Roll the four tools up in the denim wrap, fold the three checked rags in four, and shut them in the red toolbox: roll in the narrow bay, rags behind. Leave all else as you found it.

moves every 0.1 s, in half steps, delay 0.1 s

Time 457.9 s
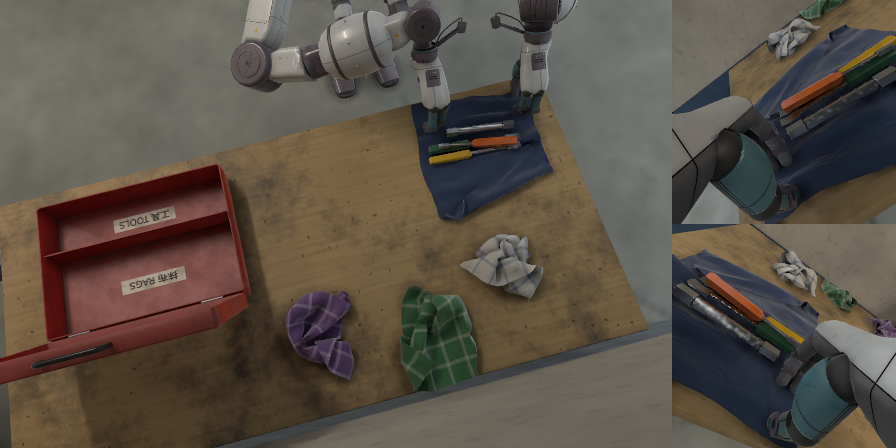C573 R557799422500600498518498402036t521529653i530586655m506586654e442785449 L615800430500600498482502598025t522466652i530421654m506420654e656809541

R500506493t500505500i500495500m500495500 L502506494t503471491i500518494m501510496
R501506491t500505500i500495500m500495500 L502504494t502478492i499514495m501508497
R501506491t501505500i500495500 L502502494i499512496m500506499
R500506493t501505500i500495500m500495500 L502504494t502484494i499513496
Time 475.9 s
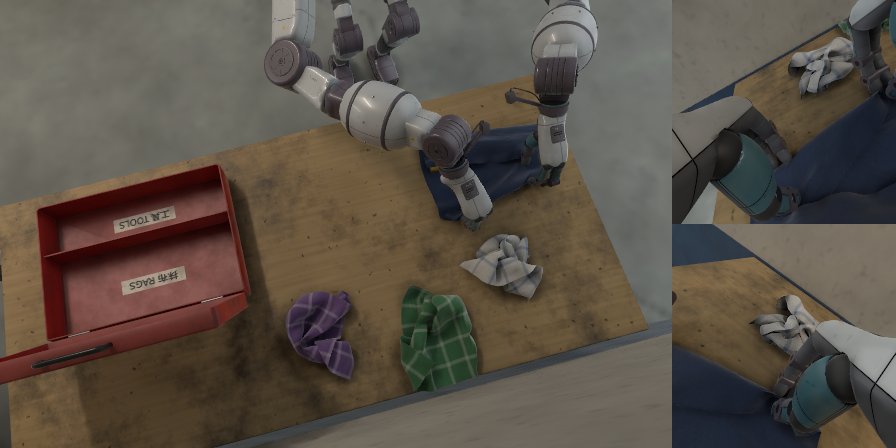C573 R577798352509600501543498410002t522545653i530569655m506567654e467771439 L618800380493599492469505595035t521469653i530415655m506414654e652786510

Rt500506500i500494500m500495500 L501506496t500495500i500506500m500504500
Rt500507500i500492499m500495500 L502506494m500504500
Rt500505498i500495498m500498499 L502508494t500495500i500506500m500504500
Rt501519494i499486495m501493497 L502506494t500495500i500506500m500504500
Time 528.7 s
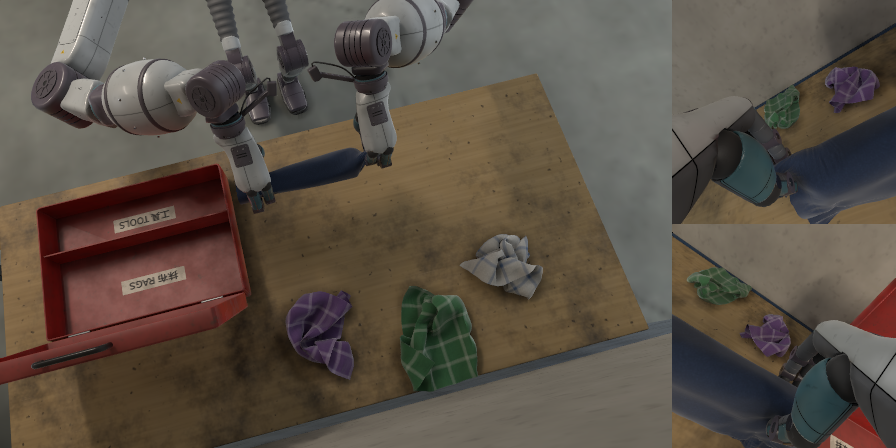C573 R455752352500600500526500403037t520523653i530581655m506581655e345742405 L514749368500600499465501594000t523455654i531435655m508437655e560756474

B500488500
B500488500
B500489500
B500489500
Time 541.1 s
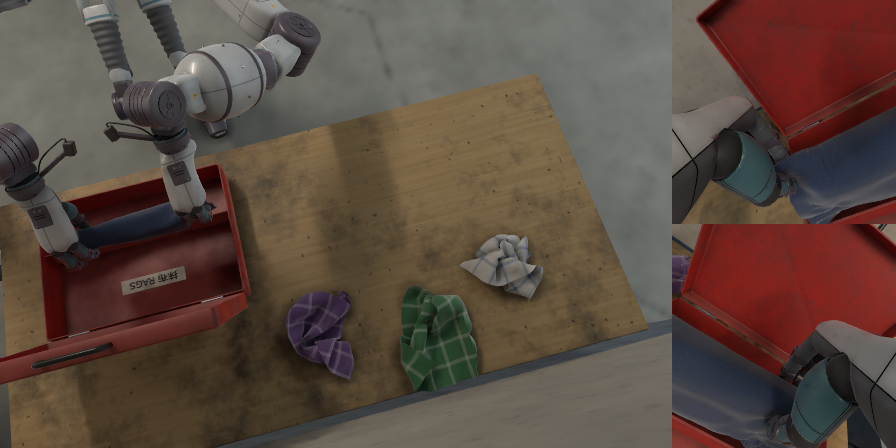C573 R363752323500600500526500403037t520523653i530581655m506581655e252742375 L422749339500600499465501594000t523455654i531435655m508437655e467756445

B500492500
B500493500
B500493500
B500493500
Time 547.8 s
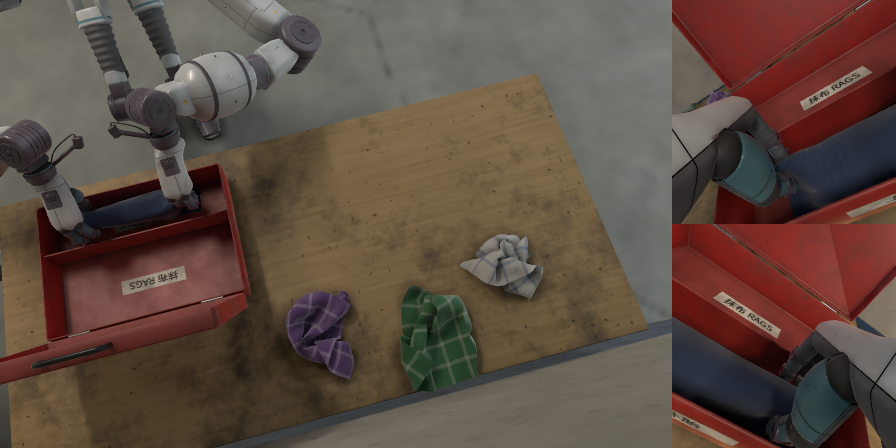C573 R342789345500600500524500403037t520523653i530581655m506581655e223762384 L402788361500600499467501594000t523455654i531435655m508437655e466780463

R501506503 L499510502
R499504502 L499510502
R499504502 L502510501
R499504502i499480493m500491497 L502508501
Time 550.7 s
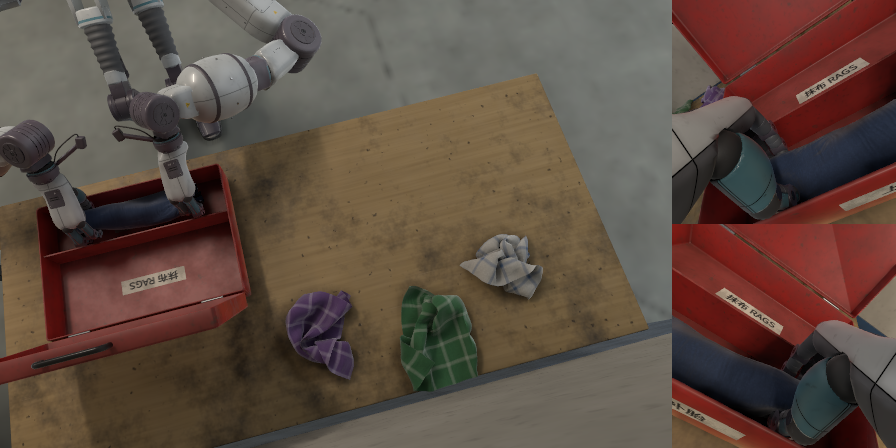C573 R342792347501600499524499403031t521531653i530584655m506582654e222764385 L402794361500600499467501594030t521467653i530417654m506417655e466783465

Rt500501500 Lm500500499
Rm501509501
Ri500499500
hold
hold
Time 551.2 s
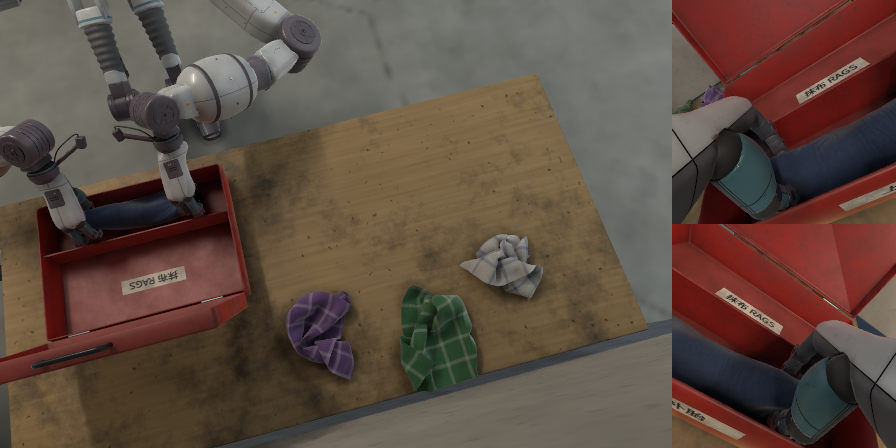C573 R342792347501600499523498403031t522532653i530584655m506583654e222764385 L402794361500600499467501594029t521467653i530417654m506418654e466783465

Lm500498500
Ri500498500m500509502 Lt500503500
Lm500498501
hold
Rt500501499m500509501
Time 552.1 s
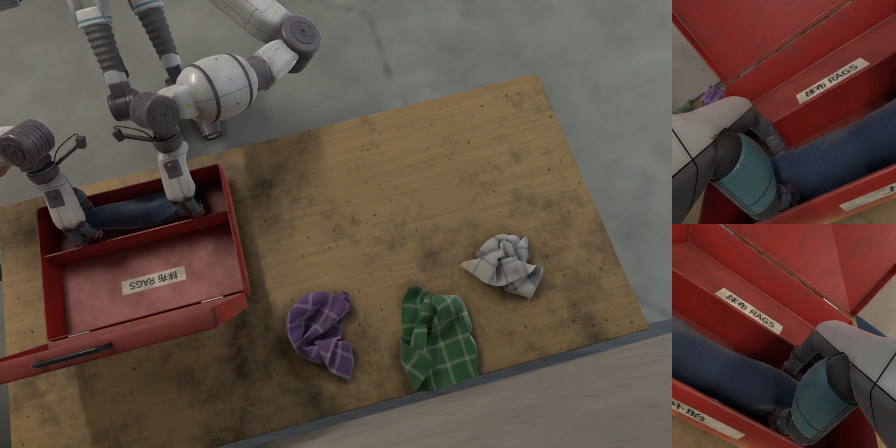C573 R342792347501600499523498403030t522533653i530584655m506584655e222764385 L402793361500600499467501594030t522467653i530417654m506417655e466783465

R500482500t499499501 L499480497
R500484500m499505500 L499484497t500502501m500501500e503486492
Rt500501500i500496499m500499499 Lt500498500
Rt501505499i500495499m501494499 L500498500t500496499
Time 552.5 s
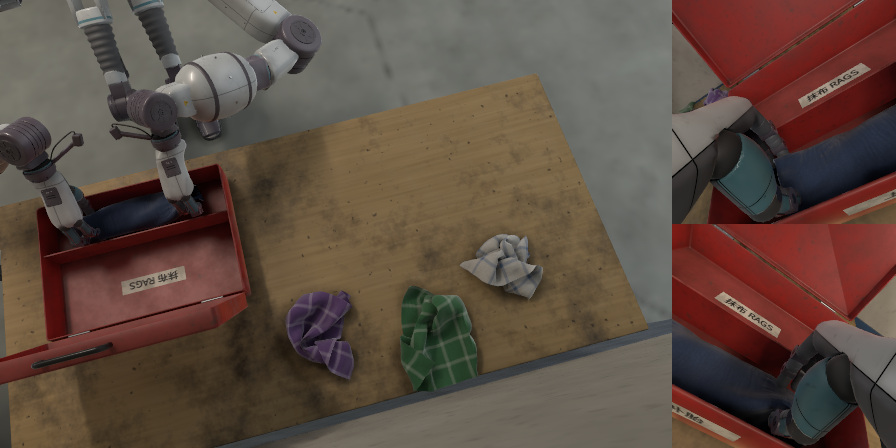C573 R342789347500600499524499403035t521532653i530583655m505592655e223763384 L402790361500600499467501594034t521471654i530417654m506416655e466781463

Rt501508498i500494499m501492499
Ri500496499
Rt500496501i500505501m500498500
Ri500507501
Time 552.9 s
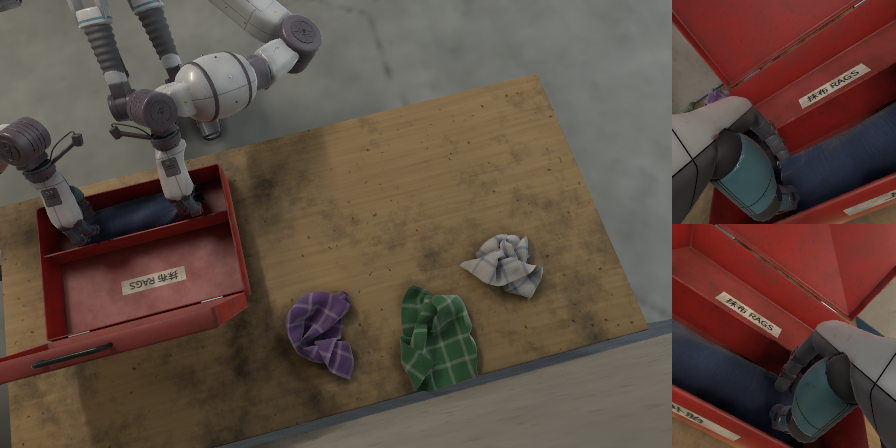C573 R342789347500600500524500403021t522539652i530577653m506584654e223763384 L402790361500600499467501594030t521467653i530417654m506417655e466780463

Rt499491501i500509501m500503500 L500498500t500504500i500496500m500496499
R500498500t500491500i500509500m500506500 Lt500508500i500492500m500492499
R500494500t500490500i500510500m500509500 L500494500t500509500i500491500m500490500
R500490500i500507500 L500490500
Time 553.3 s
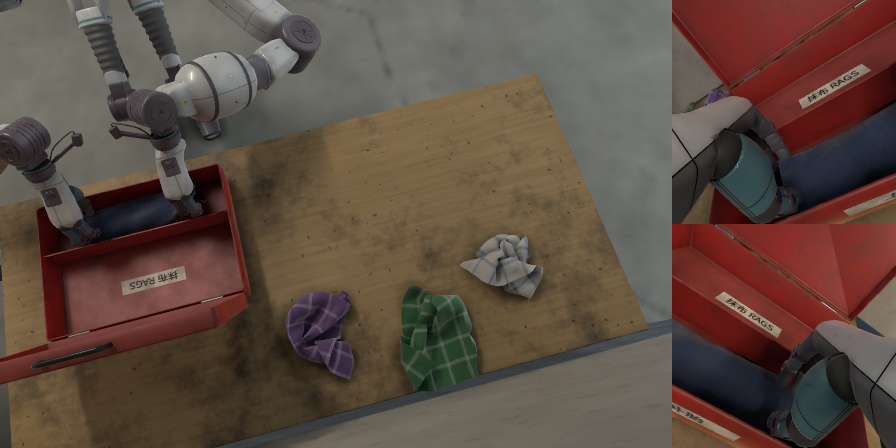C573 R342789347500600500524500403039t521528653i530588655m506588654e223762384 L402790361500600499467501594041t521472653i530411654m506412654e466780463

R500488500 L500486500t500505500
R499486502498500499500t500496500 L501482503
R499484502t500496500 L501480503t500504501
R499484502t500496500 L501480503
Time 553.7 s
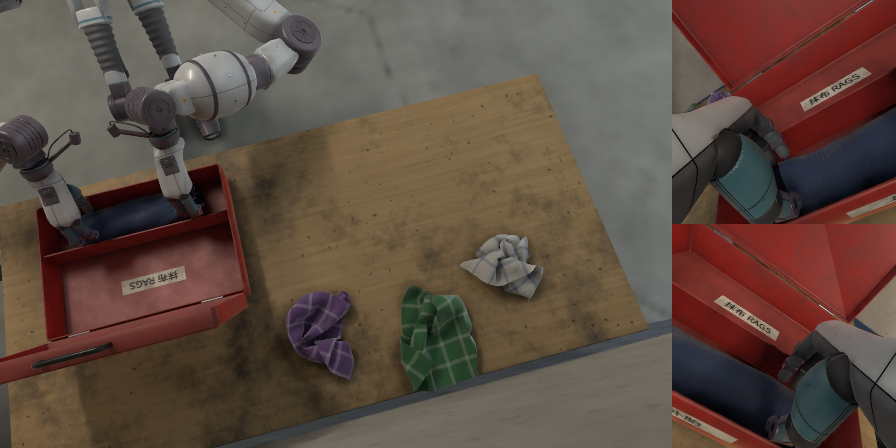C573 R342786347501600499524499403048t521525653i530593655m506593654e223762384 L402787361500600499467501594048t521476653i530407654m506407654e466779462

R499484502t500496500 L500480500
R500484500500502500500t500500501e501486496 L501482498t500499500
R501480498t500501500 L503478499
R499472497t500502500 L506470499
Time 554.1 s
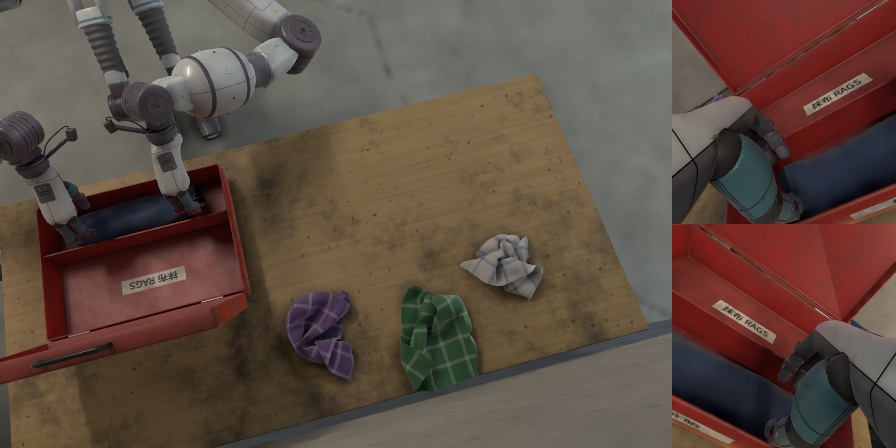C573 R342783347501600499523499403052t521521653i530593655m506593654e223760384 L402783361500600499467501594051t521478654i530407654m506407654e466778461

R501460498498500499500 L508458498
R499448497 L511448498
R501440496 L514442497
R502436494e514466487 L516436499e506462487
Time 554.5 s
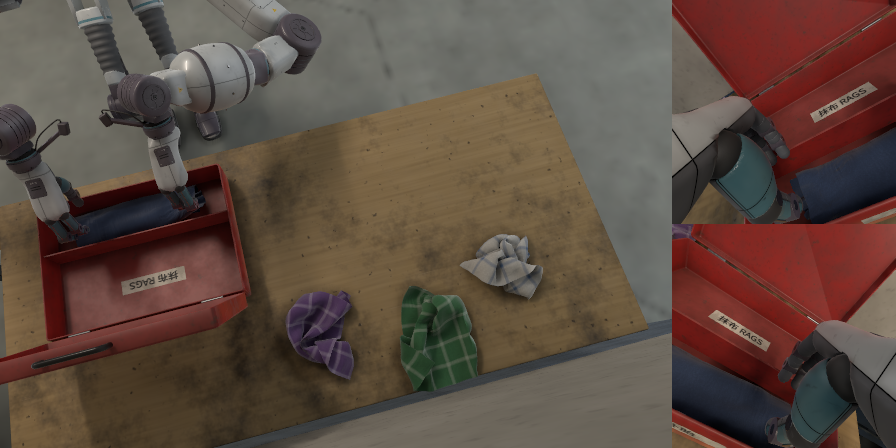C573 R342774346501600498523498403050t521522653i530593655m506593654e224757382 L403774361500600499467501595051t521478654i530407654m506406654e467774459

R503440495e514464487 L516438499
R501444496 L513444499
R499456497 L510458500
R499470497 L507470497e506468495
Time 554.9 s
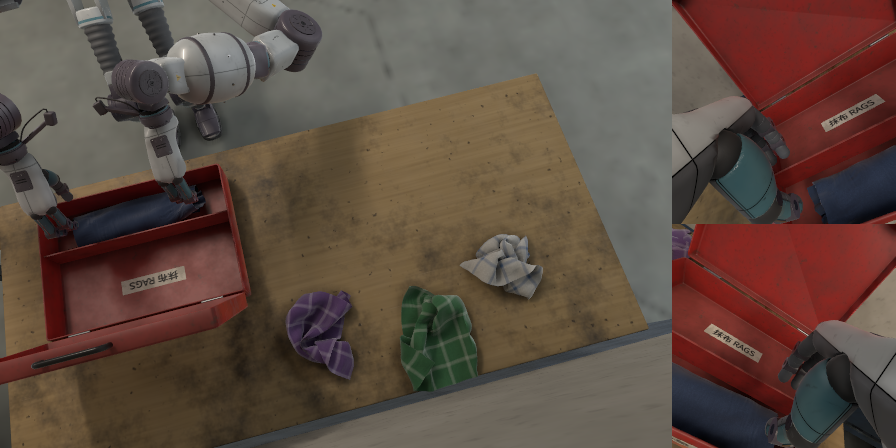C573 R342762345501600498523498403050t521522653i530593655m506593654e227750380 L406762360500600499467501595051t521478654i530407654m506406654e467768456

R501484498 L504486498e509472501
L503494499
hold
hold
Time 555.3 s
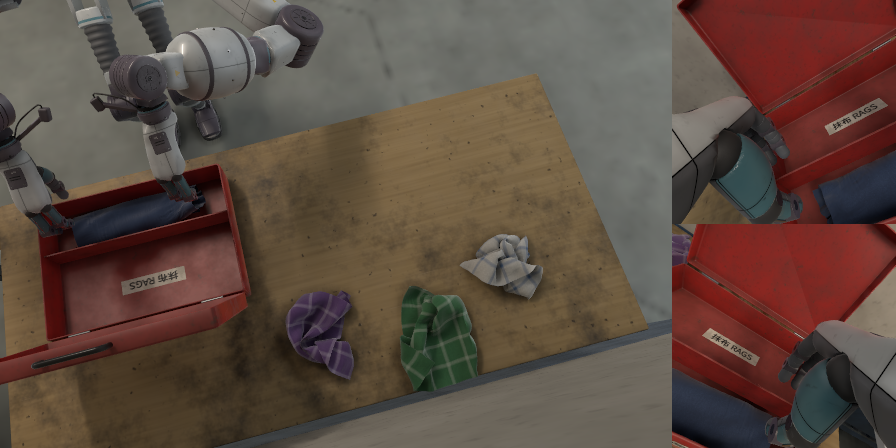C573 R342759345501600498523498403050t521522653i530593655m506593654e228748379 L407759360500600499467501594051t521478654i530407654m506406654e469763456

hold
hold
B500502500
B501505500
B502508500
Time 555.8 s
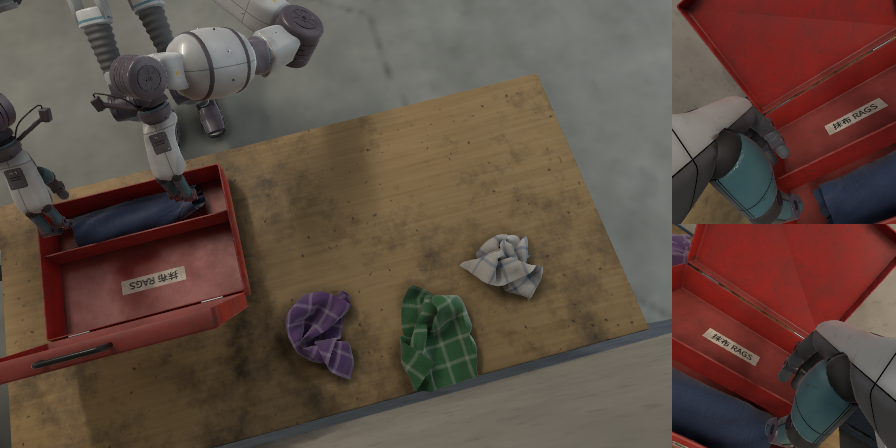C573 R343759345501600498523498403050t521522653i530593655m506593654e228748379 L407759360500600499467501594051t521478654i530407654m506406654e469763456

B502510500
B502513500
B503515500
B504518500
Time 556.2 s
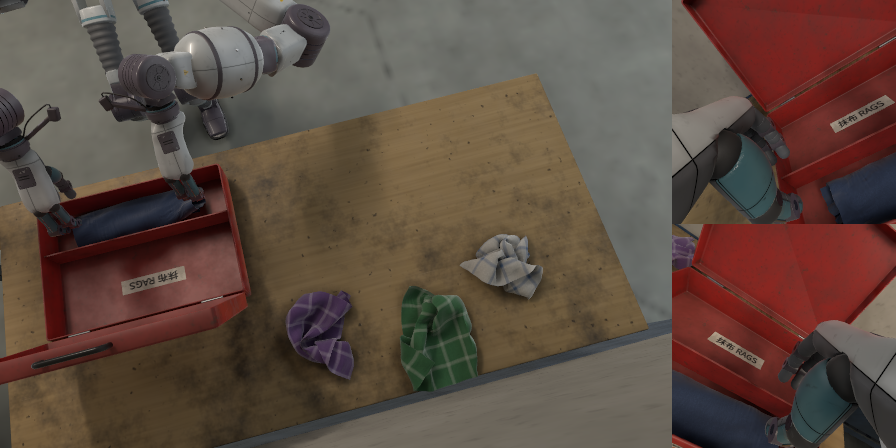C573 R347759346501600498523498403050t521522653i530593655m506593654e232748380 L412759361500600499467501594051t521478654i530407654m506406654e473763456

B504520500
B504522500
B505524500
B506527500
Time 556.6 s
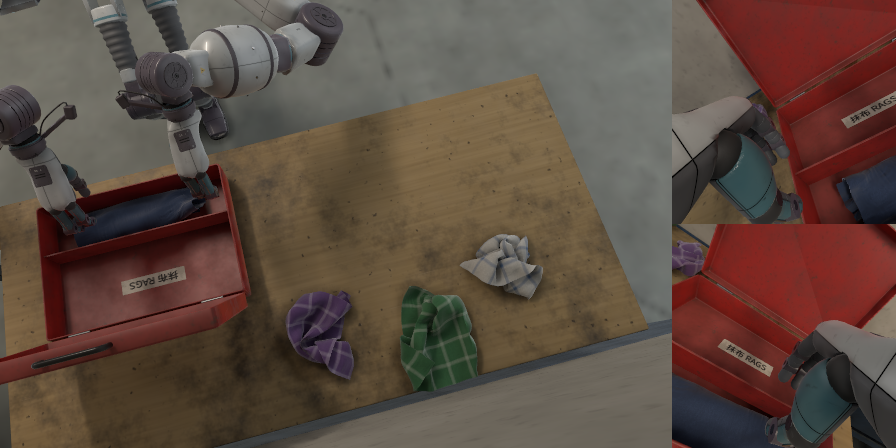C573 R356759346501600498523498403050t521522653i530593655m506593654e240748381 L421759362500600499467501594051t521478654i530407654m506406654e481763457

B506529500
B506531500
B506532500
B507534500
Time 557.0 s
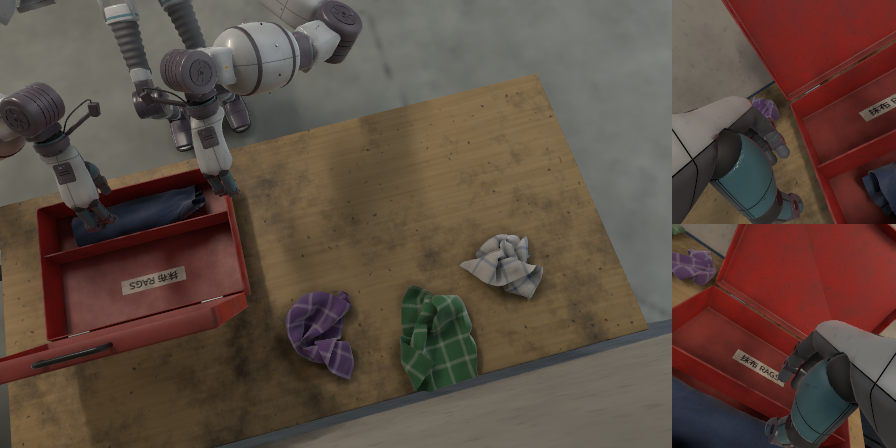C573 R368759348501600498523498403050t521522653i530593655m506593654e252748382 L433759363500600499467501594051t521478654i530407654m506406654e493763458

B507535500
B508537500
B508538500
B508540500
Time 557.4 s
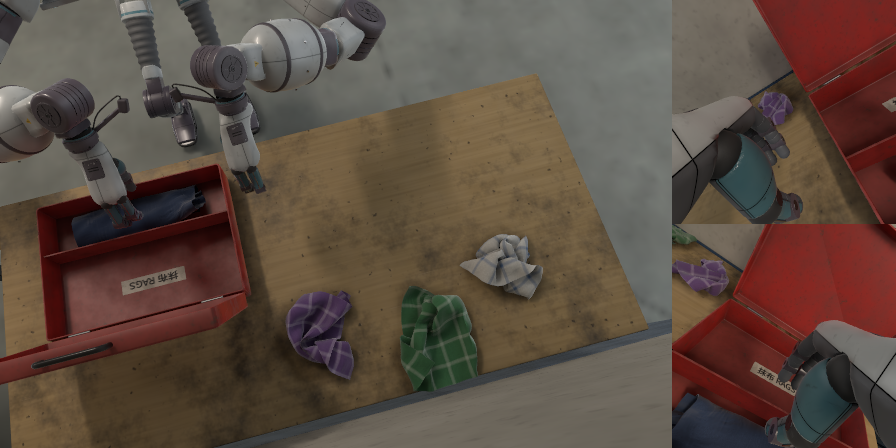C573 R385759349501600498523498403050t521522653i530593655m506593654e270748384 L450759365500600499467501594051t521478654i530407654m506406654e511763460

B508541500
B508541500
B508541500
B508542500
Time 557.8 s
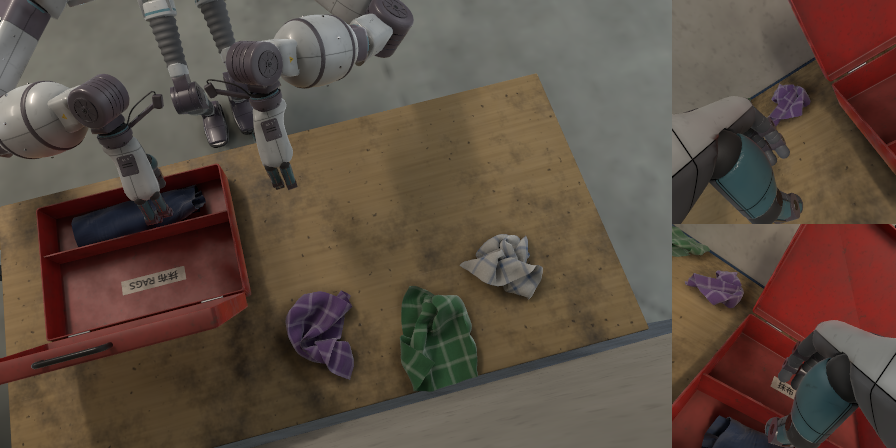C573 R400759351501600498523498403050t521522653i530593655m506593654e283748385 L465759366500600499467501594051t521478654i530407654m506406654e524763462

B509543500
B509543500
B509543500
L500500500 B508543500
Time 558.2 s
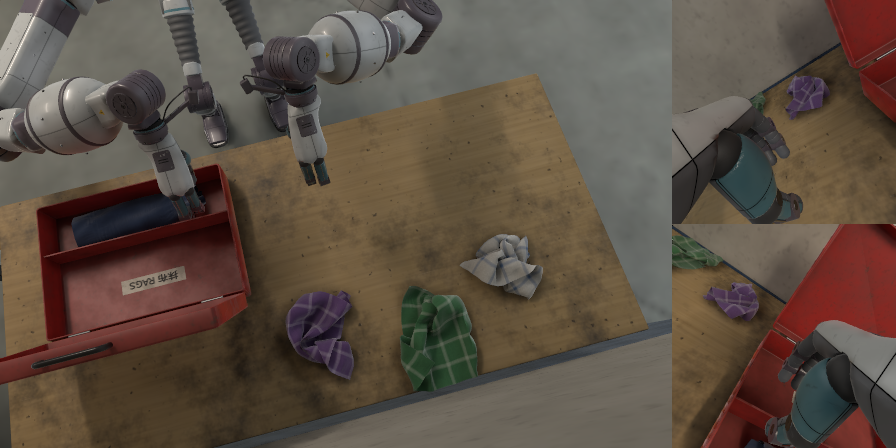C573 R418759353501600498523498403050t521522653i530593655m506593654e300748387 L482759368500600499467501594051t521478654i530407654m506406654e542763464

B508542500
B508542500
B509541500
B508541499
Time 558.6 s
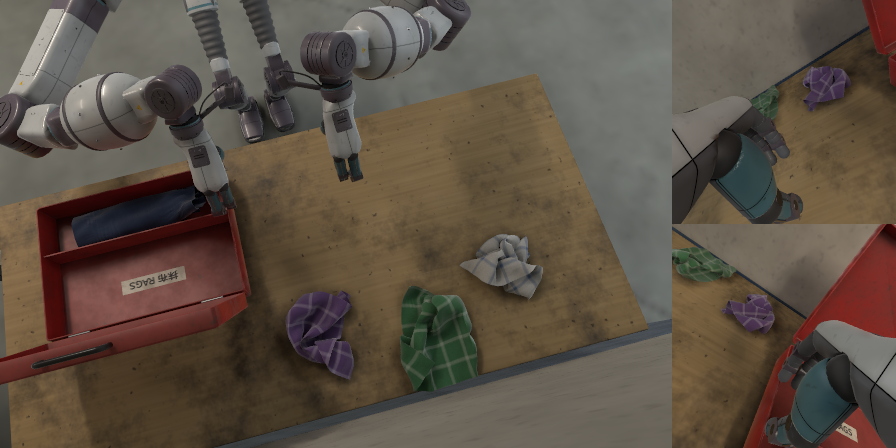C573 R435759355501600498523498403050t521522653i530593655m506593654e318748389 L500759370500600499467501594051t521478654i530407654m506406654e559763466

B508540500
B508538500
B508537500
B507536500
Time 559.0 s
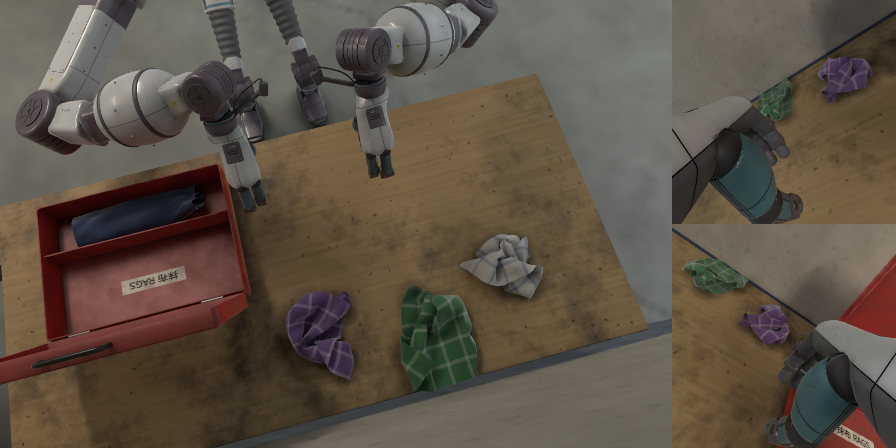C573 R451759357501600498523498403050t521522653i530593655m506593654e335748391 L516759372500600499467501595051t521478654i530407654m506406654e576763467

B506534500
B506532500
B506531500
B506529500
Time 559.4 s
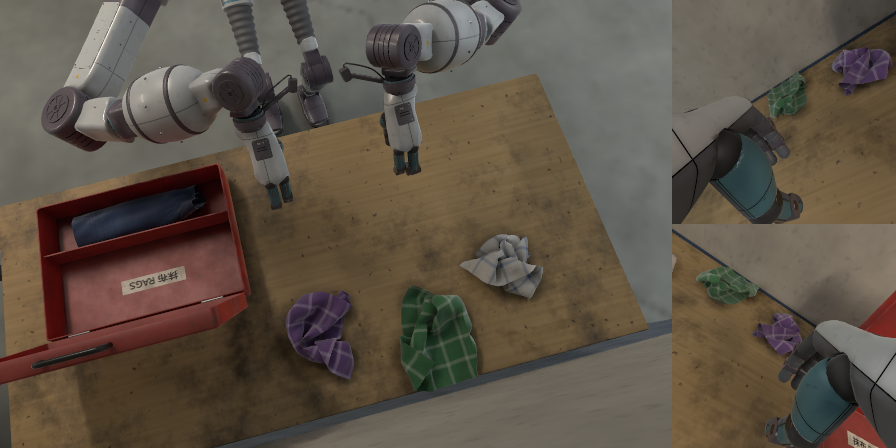C573 R465759359501600498523498403050t521522653i530593655m506593654e349748393 L530759374500600499467501595051t521478654i530407654m506406654e590763469

B506527500
B505525500
B505523500
B504520500
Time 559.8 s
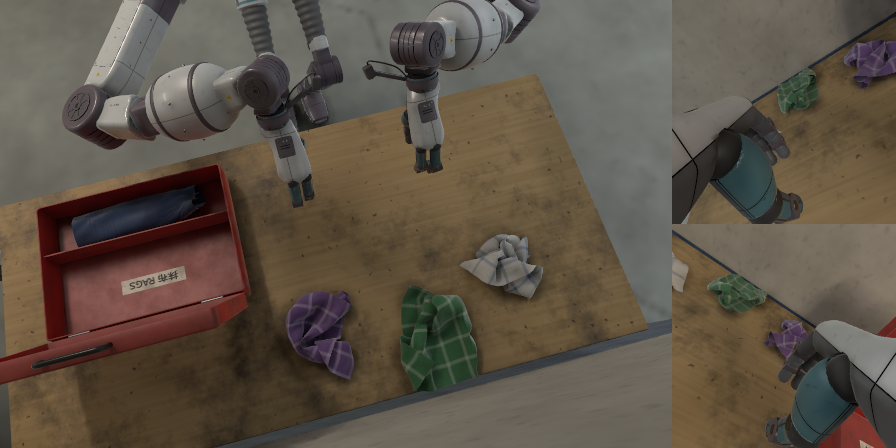C573 R476759359501600498523498403050t521522653i530593655m506593654e360748394 L541759375500600499467501595051t521478654i530407654m506406654e602763470

B504518500
B503515500
B502513500
B502510500
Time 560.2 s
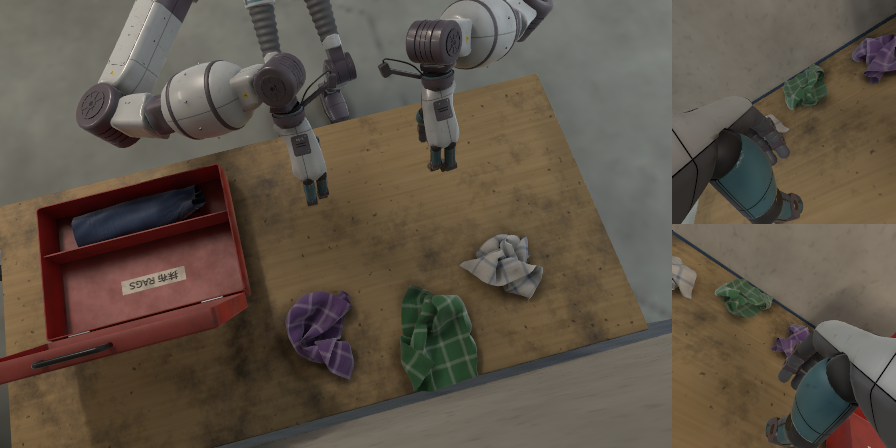C573 R484759360501600498523498403050t521522653i530593655m506593654e368748395 L548759375500600499467501595051t521478654i530407654m506406654e609763471

B502508500
B501505500
B500503500
hold
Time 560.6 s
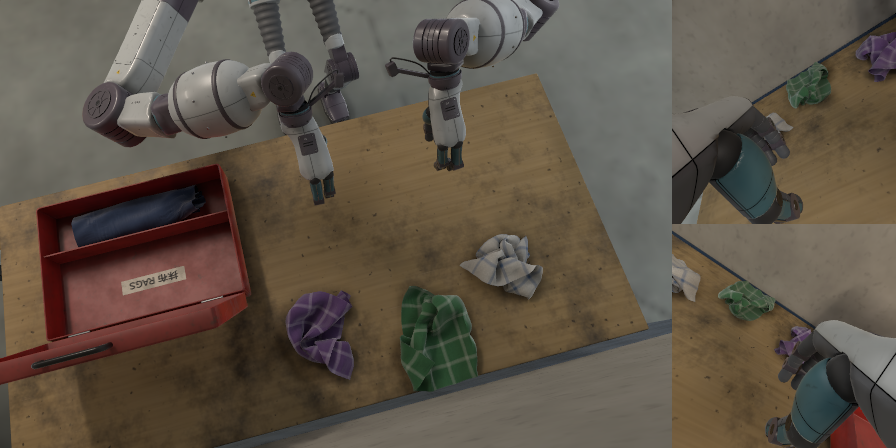C573 R487759361501600498523498403050t521522653i530593655m506593654e372748395 L551759376500600499467501595051t521478654i530407654m506406654e613763471

hold
hold
hold
R508502496i500499500 L508502496t500499500m500501500
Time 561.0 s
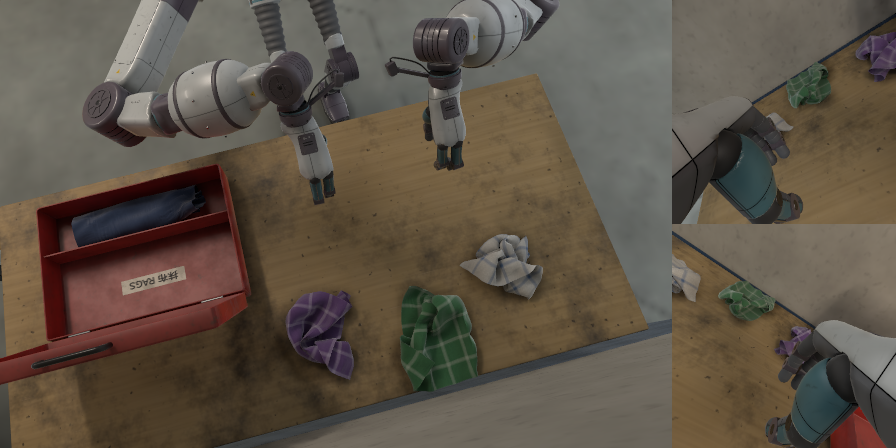C573 R486759361501600498523498403050t521522653i530593655m506593654e372748395 L551759376500600499467501595051t521478654i530407654m506406654e613763471

R517504493500498500500t500504500i500496500m500496500 L518502491t500495500i500504500m500504500
R535506485500496500500t500505500i500495500 L536502479t500496499i500502500m500501500
R549510475500494500500m500496500 L552504470500498500500t501486498i500508499m500504499
R563512468500494500500t500506499i500496499 L568506462t500498500i500501500m500502500
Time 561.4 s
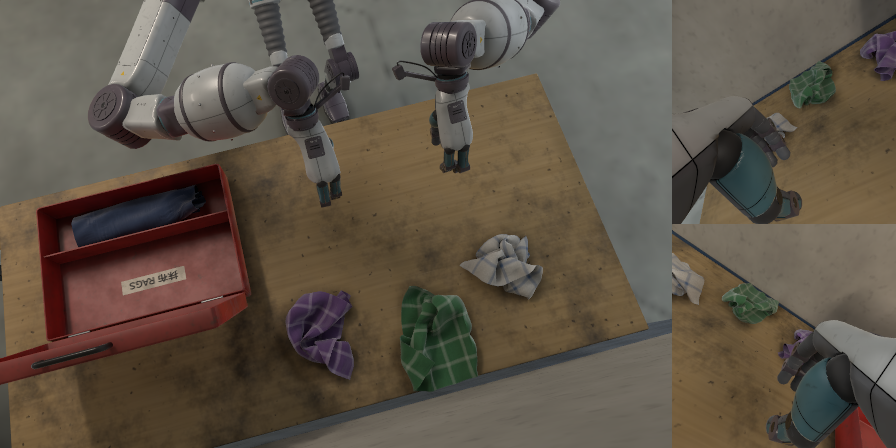C573 R493760358501600499525498403042t522527653i530589655m506589654e377749393 L558759372500600499467501594042t522472653i530411654m506409654e614763473

R570514466500494500500t500499500i500499500 L576506457500498500500t500495500i500504500m500503500
R575514465500492500500t500502500i500498500 L580506455500498500500t501489498i500509499m500506499
R574514463500492500500t500507499i500495499m500497499e565498484 L580506455t500503500i500499500m500501500
R574514463500492500500t500500501i500501500m500499500e563494486 L578506454498498499500
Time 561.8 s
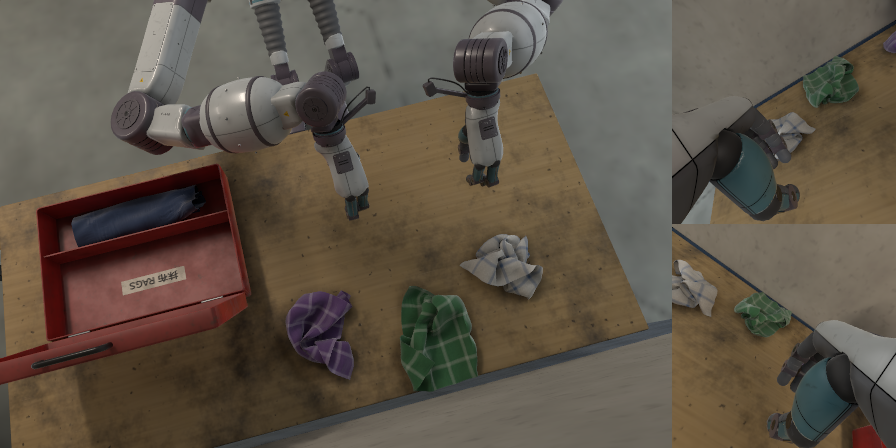C573 R506763352501600500530499405039t521528653i530587654m506589654e387750390 L571760365500600500466500594027t522463652i530417654m506414654e615762474

R574514463498492499500t500498500 L578504454498498499500i500494501
R575516465498492499500m500501501 L577506456498498499500
R574514463498492499500t500498500 L578506454498498499500e502488497
R574514463498492499500 L578506454498498499500e500486493
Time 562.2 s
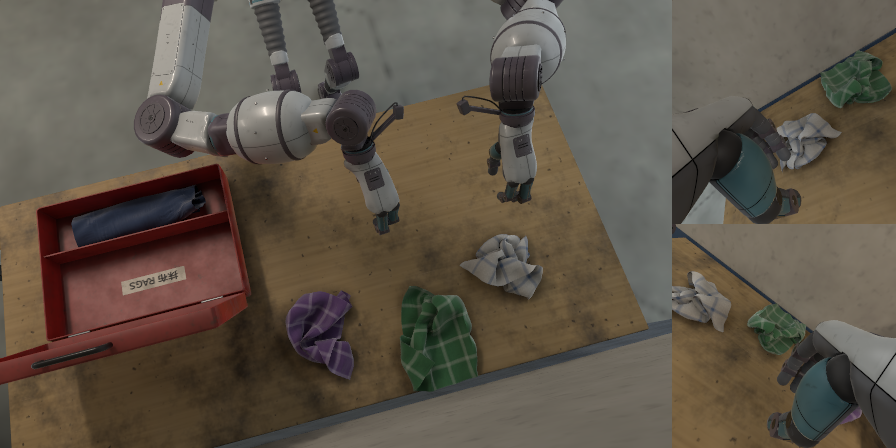C573 R521765344500600500535500406039t521528653i530588654m506588654e401749388 L587762356500600500465500594040t522472653i530412655m506412654e616761475

R574514463498492499500 L580504455498498499500e498486492
R574514463500494500500 L577504456498498499500e495488487
R574514463500492500500 L577504456498498499500e493486483
R574514463498492499500 L578504454498498499500e489486480
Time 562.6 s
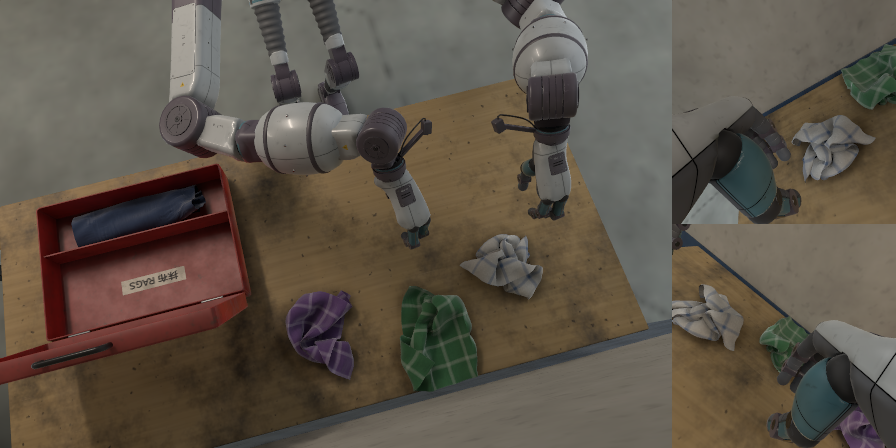C573 R536768337500600501540501408040t521528653i530588654m506588655e415749386 L604763347500600501464499593040t522472653i530412655m506412654e615758473

R571514464498492499500 L578506454498496499500e489484478
R566512468498494499500 L570504458
R557510474498494499500 L558504465
R541506480 L543500476
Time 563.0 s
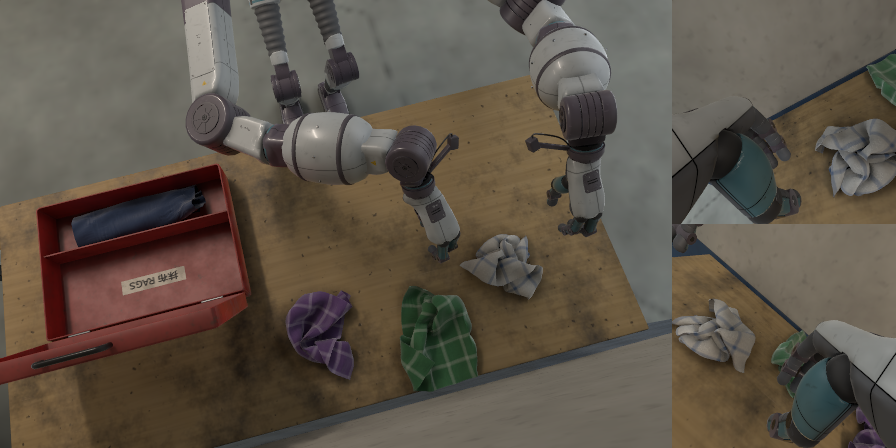C573 R550771330499600501545501410040t521528653i530588654m506588655e430747387 L619764338499600501462499593040t522472653i530412655m506412654e613754468

R525504488498498499500 L526498484
R511502495 L510498492
hold
hold
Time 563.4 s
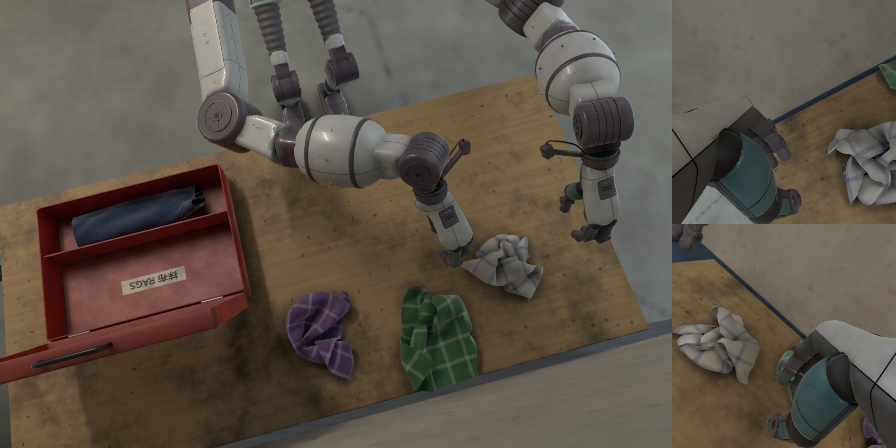C573 R555772328500600501546501411040t521528653i530588654m506588655e437747388 L624764335500600500462500593040t522472653i530412655m506412654e611752465

hold
R504504498500502500500t500498500i500502500m500502500
R509508494500506500500t500495500i500505500m500505500
R517516490500514500500t500492500i500508500m500508500
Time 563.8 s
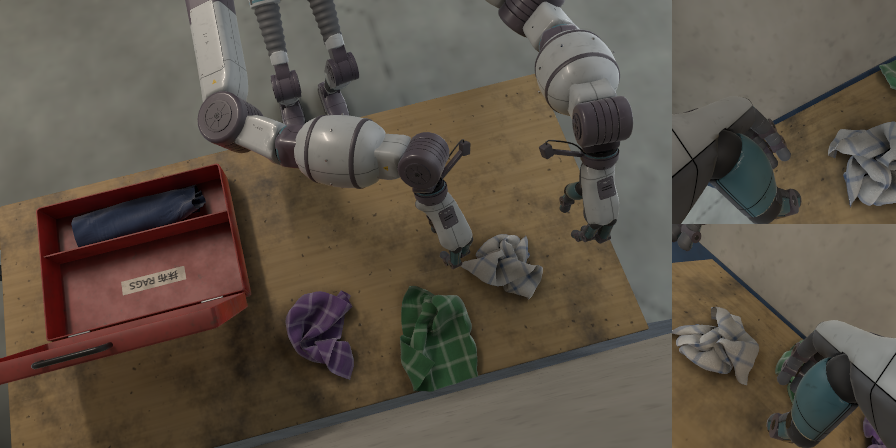C573 R556772328500600500545500411042t521527653i530589654m506589655e437747388 L624764335500600500462500593040t522472653i530412655m506412654e611753465

R524522487498520499500e534496507
R534528487498526499500
R536530483497530501500
R539534483499532502500 L500502500
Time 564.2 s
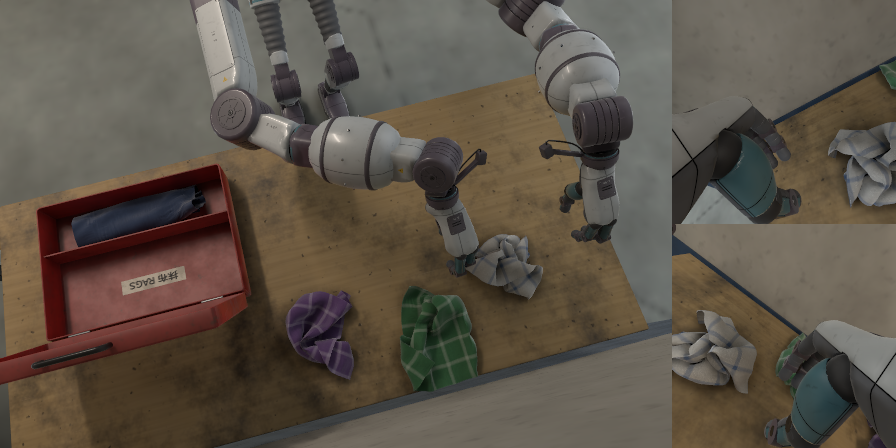C573 R561776325501600500531500405056t521520653i530596654m506596655e444746389 L624764335500600500462500593040t522472653i530412655m506412654e611752465

R537534482499532502500
R537534482497530501500
R535534485497526501500
R531536487498520499500e557490520
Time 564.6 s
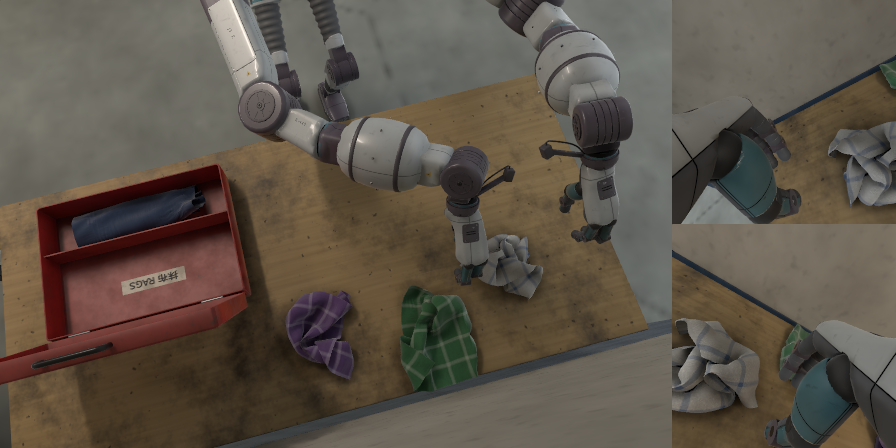C573 R568784321500600500510500400056t521520653i530596654m506596655e458746394 L624764335500600500462500593040t522472653i530412655m506412654e611752465

R524536490498516499500e544480513
R517536493497510501500e529482510
R513536495e519486508
R511536498e511490505
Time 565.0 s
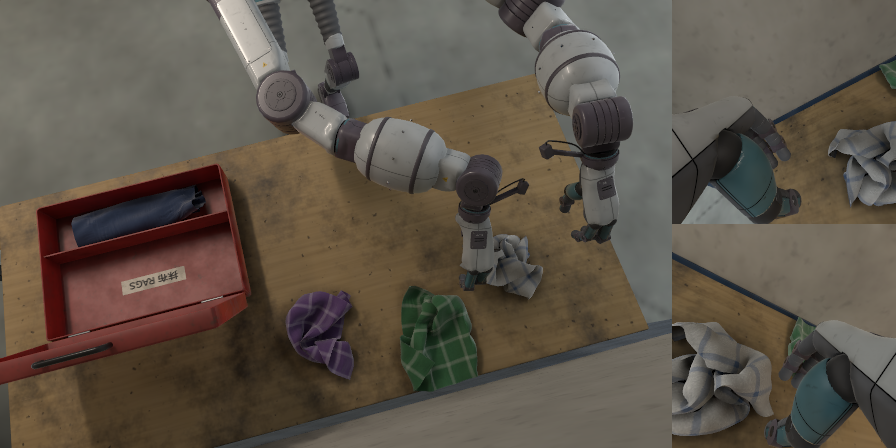C573 R573791319500600500500500400056t521520653i530596654m506596655e468744398 L624764335500600500462500593040t522472653i530412655m506412654e611752465

R508530498e508490503
R506520499e506496502
R503512499e502502501
Re500504500
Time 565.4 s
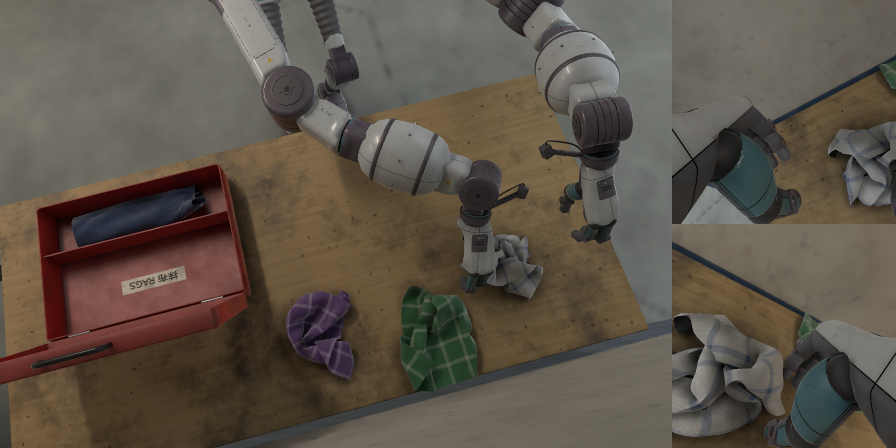C573 R575797319500600499500499400056t521520653i530596654m506596655e470742399 L624764335500600500462500593040t522472653i530412655m506412654e611752465

R500504500
hold
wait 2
R500502500500502500500
R500504500
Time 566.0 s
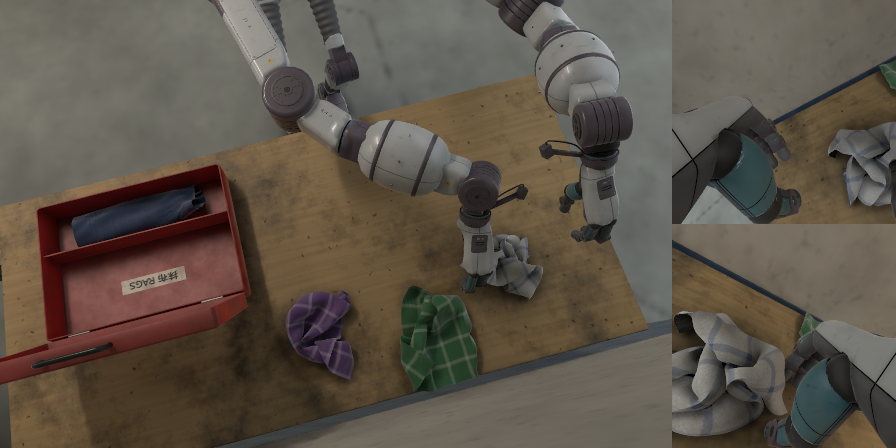C573 R575798319500600499500499400056t521520653i530596654m506596655e471743399 L624764335500600500462500593040t522472653i530412655m506412654e611752465

R500508500
R500510500501500498500
R499512502
R499508502
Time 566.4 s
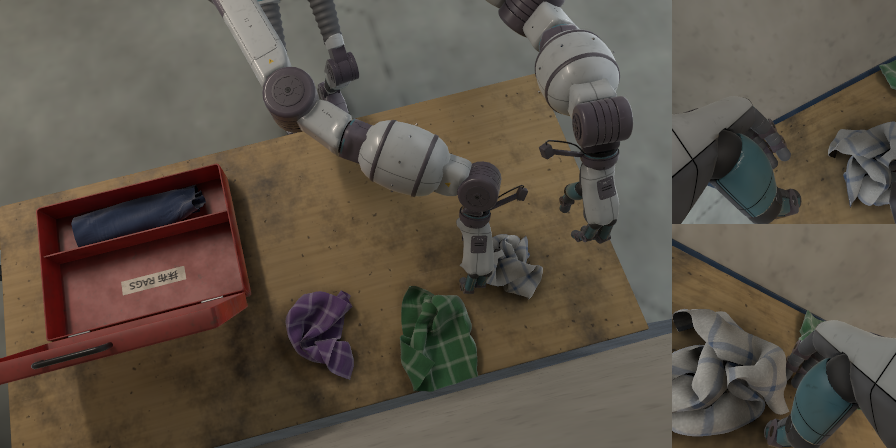C573 R575799319500600500499500400056t521520653i530596654m506596655e471743399 L624764335500600500462500593040t522472653i530412655m506412654e611752465

R500500500
hold
hold
hold
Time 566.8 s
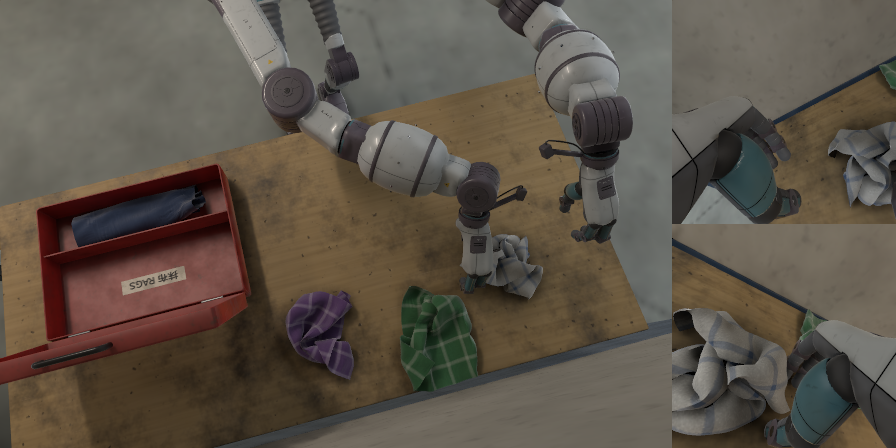C573 R575799319501600500499500400056t521520653i530596654m506597655e471744399 L624764335500600500462500593040t522472653i530412655m506412654e611752465

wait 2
Rt500503500i500498500m500498500
Rt500506500i500495500m500495500
Rm500495500
Rt500505500i500495500m500495500
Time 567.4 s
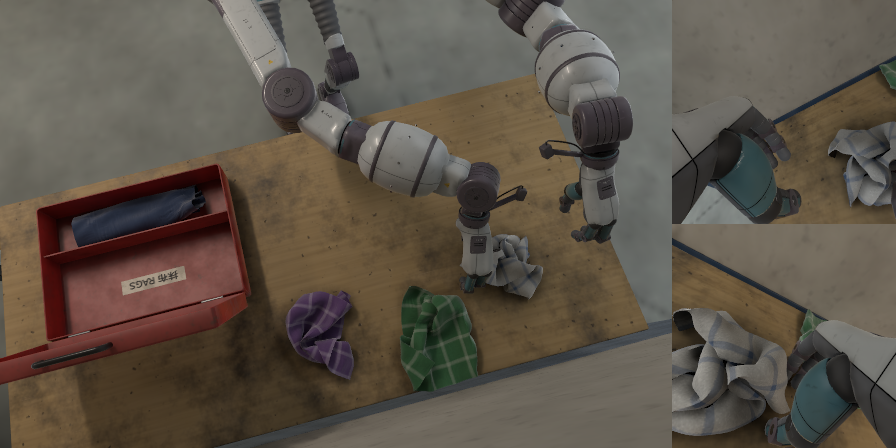C573 R575799319501600500499500400049t521523653i530593654m506593655e471744399 L624764335500600500462500593040t522472653i530412655m506412654e611752465

Rt500504500i500496500m500495500
Ri500496500m500495500
Rt500504500i500496500m500495500
Rt500504500i500496500m500495500
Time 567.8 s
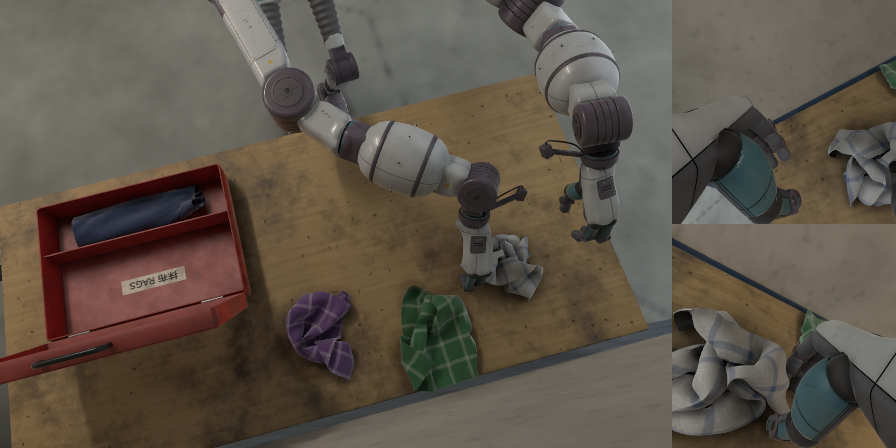C573 R575799319501600500499500400040t522527653i530588654m506587655e471744399 L624764335500600500462500593040t522472653i530412655m506412654e611752465

Rt500504500i500496500m500495500
Rt500504500i500496500m500495500
Rt500505500i500496500m500495500
Rt500505500i500496500m500495500
